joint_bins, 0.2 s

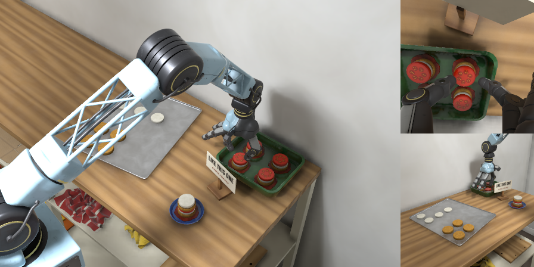R joints 9 57 17 82 -19 43 -87, 839 30 937, 0 1 -100, -21 98 1, 45, tips 0 -35 176, 30 124 157, 0 33 178, -30 125 157. Torso joints 641. Base. Camera -40 -786 2195, 46 54 -70, 76 -64 1

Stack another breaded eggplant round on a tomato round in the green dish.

121 121 126 139 130 123 142 101 128 122 128 128 128 128 128 133 128 128 128 128 128 128 128 128
